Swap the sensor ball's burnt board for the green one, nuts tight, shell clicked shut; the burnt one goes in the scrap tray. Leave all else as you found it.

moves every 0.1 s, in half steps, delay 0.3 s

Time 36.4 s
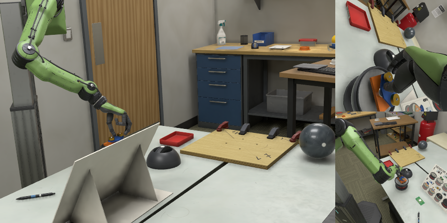C515 R444647705509597478599493511033t514521625i523570626m506570626r490541563e357559698

R503498497522608501500t501504500
R503498497515612501500t501505500
R503498497508612506500
R501500497501612510500
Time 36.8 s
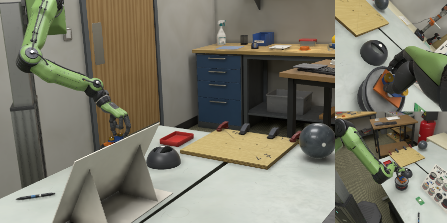C515 R444648705500600497585499448036t514519625i523570626m506570626r490540566e359565703

R502500499498610511500t500504500i500496500m500496500
R500498500494606506500t500505500i500494500m500495500
R493500498489600500500t500505500i499493500m500494500
R492498501485590493500t500505500i499494500m500499500
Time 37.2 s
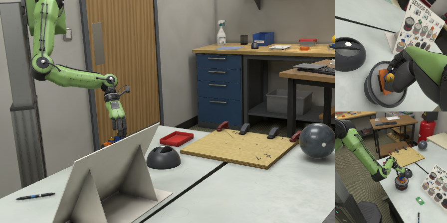C515 R444648705499600506519506402031t515524625i524570626m506569625r490540566e370576714

R495498504481580490500t500502499i500499499m500498499
R499498503485554493500t500505498i500498499m500496498r500500499
Rt501510497i499496498m500494497r500500497
R501500497506478504500t501508498i499496499m499494498
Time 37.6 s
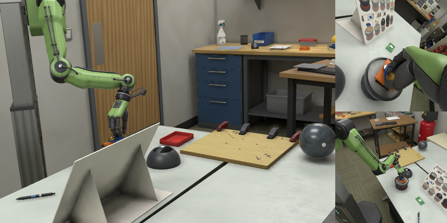C515 R444648705502600499448500414020t515529625i524563626m507566626r490540566e385581725

R501498496516440509500m499494498r500500497
R501498496519416510500r500500497
R501500497515406507500t500508498i500497499
R501500497511400500500t499510497i500497499r500501497
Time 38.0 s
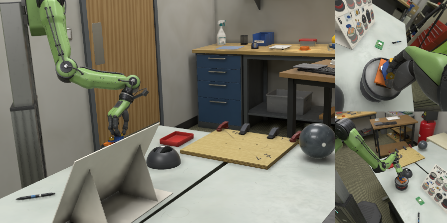C515 R444648705503600494434497425017t515532624i523562625m506565625r490540563e388581727

R499500498506392494500t498512496i500496499m500496498r500501497
R499500498501388491500t498513496m500496499
R498500501497386492500t498514496i500498500r500501497
R498500501492386494500t498514496
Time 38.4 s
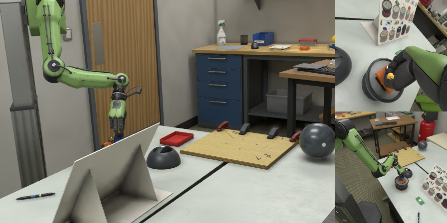C515 R445648705498600505494505400016t517530624i523561624m506563625r490540560e375578718

R498500501484388497500t497514496
R500500500478394499500r500501499
R498502501472400499500t496514496
R497502499470410498500
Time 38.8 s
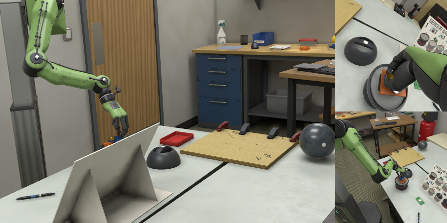C515 R445647706499600502570502429016t517530624i524559625m506562625r490542556e361568706

R497502497467422497500t496510497m500497499
R499502496475448496500t498504499i500499499m500499499
Rt500499500i499500500m500500499
R504502492511520500500t500498500i500502500m500502500
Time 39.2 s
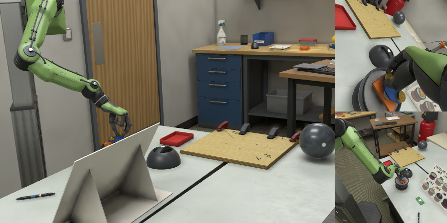C515 R444647706505598483600494494016t518530624i524560625m506563625r490543556e357561700

R505502490527556503500t499497500i500503500m500503500
R505502490533580503500t499496500i500504500m500505500
R504500494530592502500t498495500i500507500m500505500r500498504
R505500496526600501500t498495500r500497506
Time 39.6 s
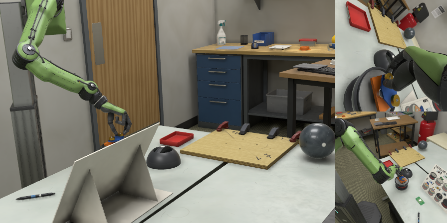C515 R444647706508598480600493505020t518528624i524562625m506564625r490543556e357560699

R503498497522608501500t498498500r500497507
R501498497515612501500t499500500r500499506
R501498497508612506500
R503498497503612509500r500501503
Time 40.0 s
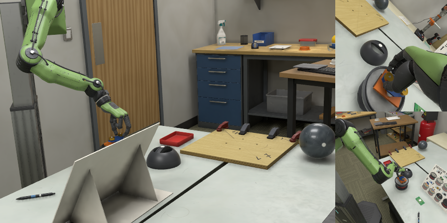C515 R444648705500600499580500439031t516523624i524569625m506569625r490540560e361567705

R502498499497610510500t499503500i500498500m501497500
R500498500494606506500t499505500i500496500m501496500
R498498501489600500500m500496500
R498498501485592493500t500504500i500496500m500496500
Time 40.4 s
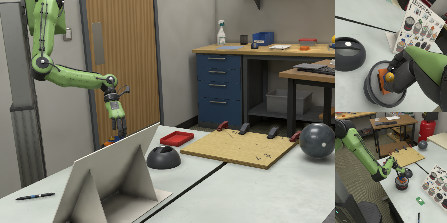C515 R444648705499600506519506402031t516523624i524570625m506570625r490540565e369576714

R496498501481580490500t500504500i500496500m500495500
R498498501485552493500t500504500i500496500m500500501
Rt501502499i500501500m500499499
R499498498506478504500t501507498i499499499m500496498r500500498
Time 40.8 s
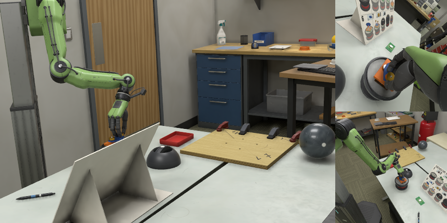C515 R445648705502600499448500415022t515528624i524566625m506566625r490540566e385581725

R501498496516442509500t501511497i499497499m499493497r500500497
R500500494519418510500
R501500496516406509500t500512497i500497499r500500497
R499498496509398501500t500513496i500497499r500500497
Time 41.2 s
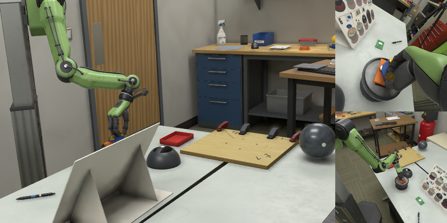C515 R445647705503600494435497424019t515530624i524564625m507565625r490540566e388581727

R499500498506392494500t499513496
R497500499501388491500r500501497
R498500501497384492500i499499500m501497499
R498500501490384495500t498514496r500501497
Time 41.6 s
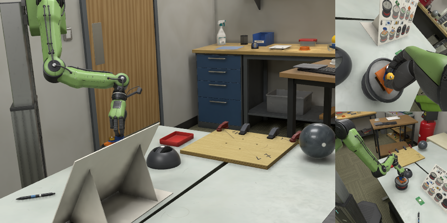C515 R445647705498600505494505400017t516529624i523561624m505562624r490540562e375578718

R498500501484388497500t497514496r500501497
R499500503478394499500t497513496
R499500503472400499500t497514496r500501498
R499502503470408498500t497513496
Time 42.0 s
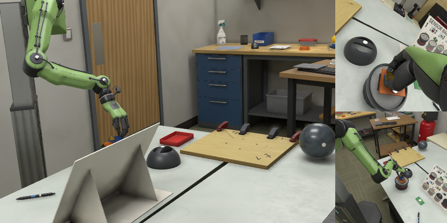C515 R444647705499600501570502428018t517529624i523562624m506562624r490542558e361568706

R498502501469420496500t497510497i500498499
R500500500477448495500t499504499i500499500m500499499
Rt500499500i500501500m500500499r500500501
R505500496509520501500t500498500i500502500m500502500
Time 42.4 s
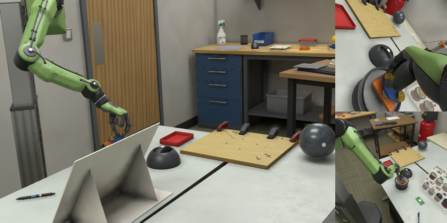C515 R444647706505598483600494494018t516530624i523562625m507563625r490543556e357561700

R506500494525554504500t500497500i500503500m500503500
R506500494533578503500t500496500i500504500m500504500
R504500494532592501500m500503500
R503500497528600501500t500498500m500503500r500499501
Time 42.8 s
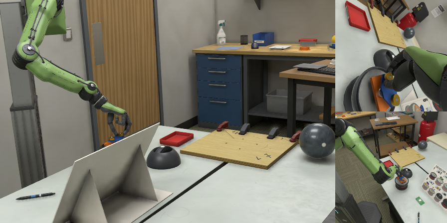C515 R444647705509597478599493510021t517528624i523564625m507564625r490543556e357560699

R503498497522606501500t499499500i500501500r500498504
R501498496514612504500i500502500r500498506
R501498497508612506500r500498506
R501498497503612508500t499500500r500499505
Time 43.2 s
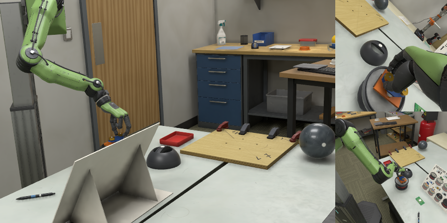C515 R444648705500600498585499448028t517524624i523567625m507568625r490543557e359565703

R502498499497610510500t499503500i501499500m500498500r500500504
R502498499494606506500t499504500i501492500m500496500
R500498500489600500500t500504500
R496498501485590495500t500504500i500497500m500496500
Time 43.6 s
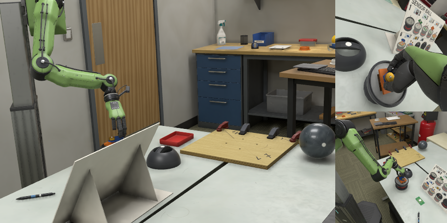C515 R444648705500600506519506402030t516524624i523569625m507569625r490540564e369576714

R496498501482578491500t500504500i499498500m500496500
R496498501485552493500t500504500i499501500m500501500
R498498501492524496500t500503499i499499500m499499499
R500500500497508499500t501508497i499497499m499496498r500500497
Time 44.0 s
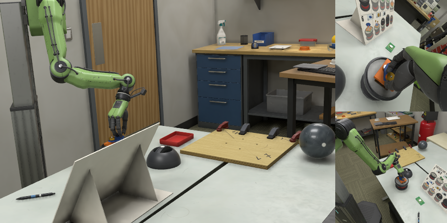C515 R445648705502600497442499418021t515529624i524563625m507565625r490540566e388581726

R499500498i500496499
Ri500496499r500500497
Rt501508498r500500497
R500498500500496500500
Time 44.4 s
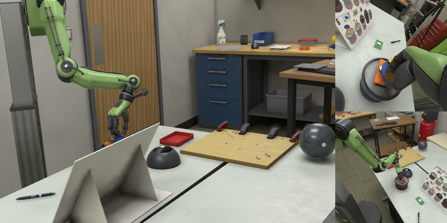C515 R444648705504600491429497430019t515530624i523563625m506565625r490540565e390581728

R499498498508470506500r500500497
R501498496516440509500r500501497
R501498496519418510500t500509498m500497499
R499500496515406507500t500511497i499496499m500497499r500501497
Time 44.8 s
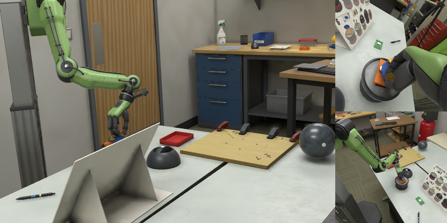C515 R444648705504600491429497430018t515530624i524562625m506564624r490540561e390581727

R499500496511398500500t499513496m500496499
R497500499504392494500t499515496r500501498
R498500501501388491500m500498500
R496500501497386492500t498514496r500501499
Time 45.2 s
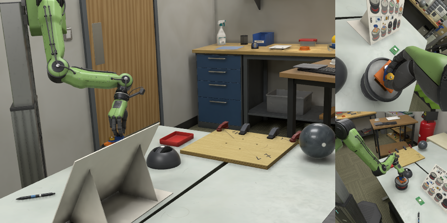C515 R445647705499600503476503403017t516529624i523561624m506563624r490541558e379580721

R496500501490386495500
R498500501484388497500t497515495
R499502503478394499500t497514496
R496502501472400499500
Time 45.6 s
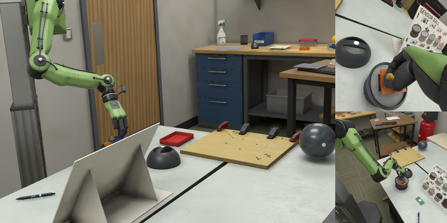C515 R445647705499600504554503416017t517529624i523560625m506562624r490542556e363571708

R494502502470410498500t496513496
R496502499467420497500t497511497
R497502499476448498500t499504499i500498499m500498499
Rt501499500i500501500m500500499
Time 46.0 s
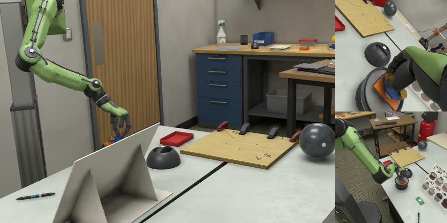C515 R444647706503599488597495478017t517530624i523561625m506563625r490543556e358562701

R502502493511520500500t500497500i500502500m500501500
R504500492526556501500t500496500i500503500m500503500
R504500494533580503500t500495500i500503500m500504500
R505500496532590501500i499503500
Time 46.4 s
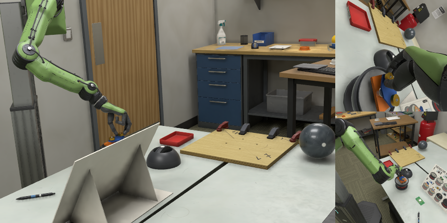C515 R444647706511596475598493517018t517530624i524562625m506564625r490543556e357560699

R503498497526600501500t500498500m500502500
R503498497522608501500t499499500i500502500m500502500r500498504
R503498497514610504500t498500500i501502500r500499505
R503500497508612506500r500499505
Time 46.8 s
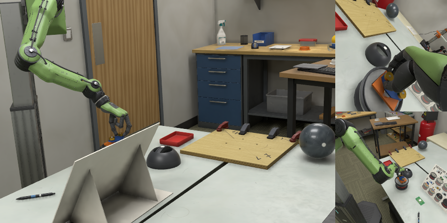C515 R444648705501600493594496465027t517525624i523566625m506568625r490543556e358563701

R501500497503612508500t499500500r500499506
R500498500497610510500t499503500i500498500m500497500r500499506
R500498500494606506500t499504500i500496500m500496500
R498498501489600500500
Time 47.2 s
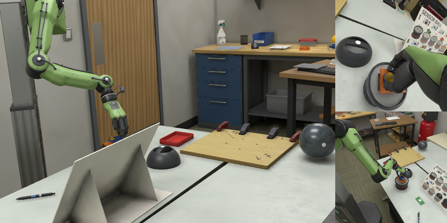C515 R444648705500600506529505405030t516524624i524569625m506569625r490541561e369576714

R498498501485590493500t500504500i500496500m500496500
R496498501481580490500i500496500m500496500
R498498501485552493500t501499500i500501500m500501500
R498498501t501505499i499500500m500499500r500500499
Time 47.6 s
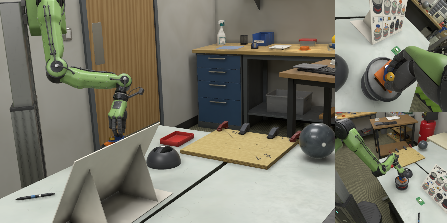C515 R445648705500600502463502407023t515527624i524566625m506566625r490540566e382580723

R499498496506478504500t501510497i499497499m500497498r500500497
R501498496516442509500t501514496i499493498m500493497
R500500494519418510500m500494498r500500497
R499500496516406509500i500496499r500500497
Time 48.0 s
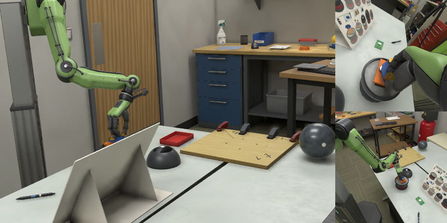C515 R444647705504600491430497429021t515528624i524564625m506565625r490540566e389581727

R499498496511396500500t500513496m500496499
R499500498506390494500t499514496r500500497
R497500499501386491500i499498500r500501497
R498500501497386492500m500498499
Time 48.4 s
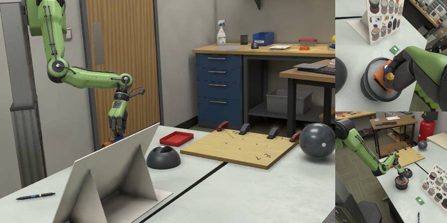C515 R445647705498600503475503403017t517529624i523561624m506562624r490541562e380580721

R498500501490386495500r500501497
R499500503484386497500t498515496r500501498
R497500503478392499500t497514496i500497499r500501498
R497502503472400499500t497514496r500501499
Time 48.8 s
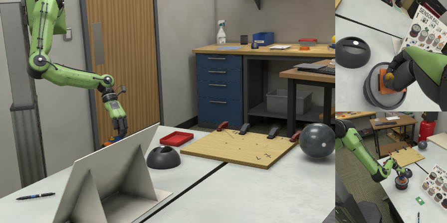C515 R445647705500600504553503415018t517529624i523561625m506562624r490541558e364571709

R497502503468408499500m500496499
R496502501467420497500t498510497m500497499
R497502499478448497500t500504499i500499500m500498499
Rt501499500i500501500m500500499
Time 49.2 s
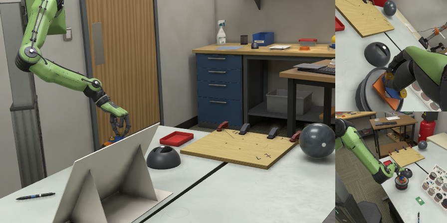C515 R444647706503599489597495477017t517530624i524562625m506563625r490543556e358562701

R502500495509518501500t500498500i500502500m500502499
R504500494524554502500t499496500i500503500m500503500
R505500496533578503500t499495500i500504500m500504500
R503500497532590501500t500496500
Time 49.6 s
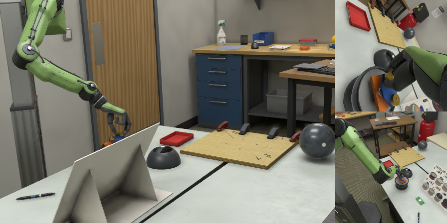C515 R444647705511596475598493516019t517530624i524563625m506564625r490543556e357560699

R503498497528600501500r500499501
R503498497522606501500t499499500i500502500r500499505
R502498495514612504500m500501500r500499505
R501498497508614506500r500499505
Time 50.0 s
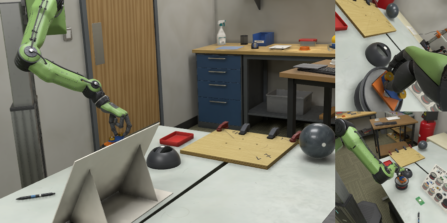C515 R444648705501600493593496465028t516525624i524567625m506568625r490543556e358563701

R501498497503612508500r500499505
R502498499497610510500t499502500i500497500m500498500r500499505
R502498499494604506500t499504500i500496500m500496500
R500498500489600500500i500496500
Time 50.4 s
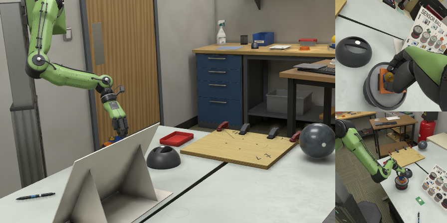C515 R444648705500600505539505408030t516524624i524569625m506569625r490541561e365573711

R498498501485592493500t500503500i500495500m500496500
R497498503482578491500t500503500i500496500m500496500
R496498501485552493500t500503500
Rt500501500i499500500m500501500
